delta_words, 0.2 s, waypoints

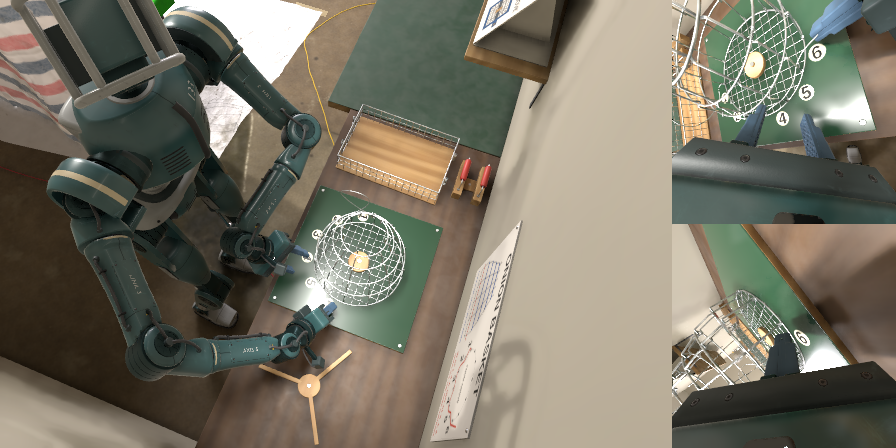R 23 1252 339, 53 59 61, -58 77 -25, 0. L -66 1199 446, 60 79 9, -64 55 -54, 49. Base. Camera 1297, 3 91 42, 100 -3 0

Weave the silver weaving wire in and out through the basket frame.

R left 1 near 31 tipnear 3 cw 10 tipleft 1 open 1 L left 2 up 12 away 23 tipnear 1 cw 8 tipleft 2 open 4 B500500500
